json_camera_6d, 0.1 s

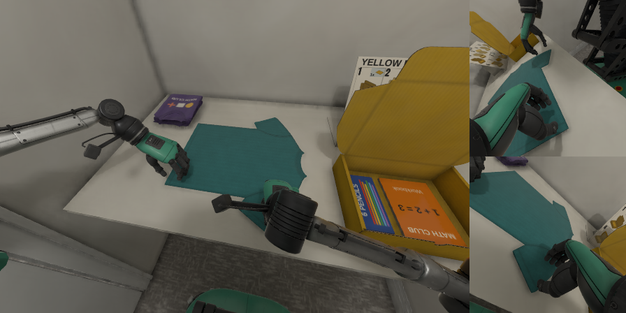R 86 137 445, 3 68 73, 20 -73 66, 42, tips 15 19 125, 21 75 125, 3 75 125, -12 76 122, -28 78 109. L -193 54 531, 2 68 73, -98 -13 15, 37, tips 15 -21 124, 21 -73 126, 4 -74 125, -12 -76 121, -28 -78 109. Base. Head 11 39. Camera 471, -3 -68 -74
{"right": {"position": [0.086, 0.137, 0.445], "rotation": [-0.980, -0.121, 0.158, 0.196, -0.725, 0.660], "gripper": 0.042, "thumb": [0.015, 0.019, 0.125], "index": [0.021, 0.075, 0.125], "middle": [0.003, 0.075, 0.125], "ring": [-0.012, 0.076, 0.122], "little": [-0.028, 0.078, 0.109]}, "left": {"position": [-0.193, 0.054, 0.531], "rotation": [-0.199, 0.721, -0.664, -0.980, -0.131, 0.152], "gripper": 0.037, "thumb": [0.015, -0.021, 0.124], "index": [0.021, -0.073, 0.126], "middle": [0.004, -0.074, 0.125], "ring": [-0.012, -0.076, 0.121], "little": [-0.028, -0.078, 0.109]}, "base": [0.000, 0.000, 0.000], "head": [0.200, 0.679]}

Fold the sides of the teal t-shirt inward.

{"right": {"position": [0.086, 0.140, 0.448], "rotation": [-0.980, -0.121, 0.158, 0.196, -0.725, 0.661], "gripper": 0.042, "thumb": [0.015, 0.018, 0.125], "index": [0.021, 0.076, 0.125], "middle": [0.003, 0.075, 0.125], "ring": [-0.012, 0.076, 0.122], "little": [-0.028, 0.078, 0.109]}, "left": {"position": [-0.193, 0.057, 0.534], "rotation": [-0.199, 0.722, -0.662, -0.979, -0.125, 0.159], "gripper": 0.042, "thumb": [0.015, -0.019, 0.125], "index": [0.021, -0.076, 0.126], "middle": [0.004, -0.076, 0.126], "ring": [-0.012, -0.075, 0.121], "little": [-0.028, -0.078, 0.109]}, "base": [0.000, 0.000, 0.000], "head": [0.200, 0.679]}
